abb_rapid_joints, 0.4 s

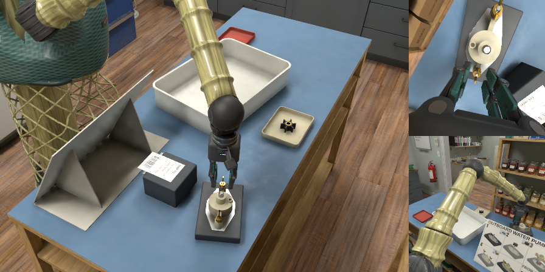R joints 123 5 -47 85 44 -57 26, 732 -649 91, 0 1 -100, -100 -3 0, 34. Torso joints 579. Base. Camera 799 -1484 989, -11 74 -67, 99 14 0
MoveAbsJ [123.0,5.4,-47.0,84.7,44.2,-56.8,26.3], vmax, fine, tool0;
g_MoveTo 34.0;
Set_torso [579.3];
Set_base [0.0,0.0,0.0];

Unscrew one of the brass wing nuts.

MoveAbsJ [123.1,5.5,-47.0,84.6,44.2,-56.8,26.4], vmax, fine, tool0;
g_MoveTo 0.0;
Set_base [0.1,0.0,0.0];
